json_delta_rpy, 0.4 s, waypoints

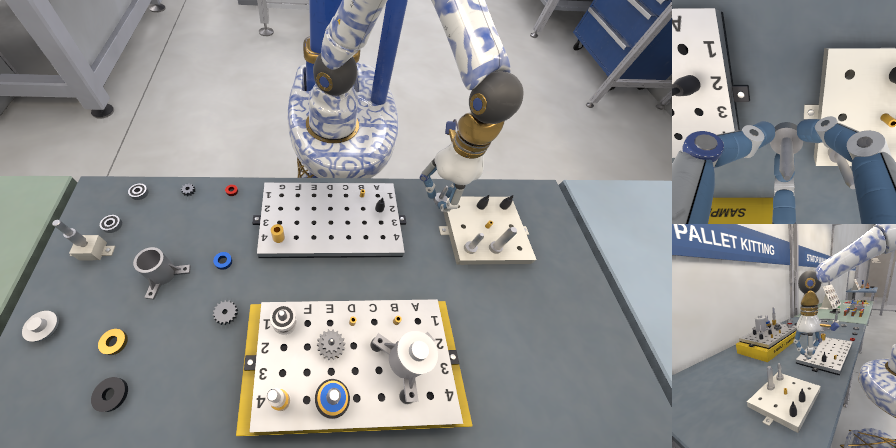R 407 223 974, -1 0 -100, 50 86 0, 21, tips 0 -17 146, 18 10 146, -16 9 145. Base. Camera 820 -50 1525, -53 6 -85, 3 100 5

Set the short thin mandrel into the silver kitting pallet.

{"arm": {"position": {"x": -15.8, "y": -146.3, "z": 0.8}, "rotation": {"roll": -0.5, "pitch": 0.1, "yaw": 0.5}, "grip": 0.05, "thumb": {"thumb_x": 0.0, "thumb_y": 16.7, "thumb_z": -8.5}, "index": {"index_x": -21.2, "index_y": -12.6, "index_z": -12.6}, "middle": {"middle_x": 18.9, "middle_y": -10.3, "middle_z": -11.0}}}
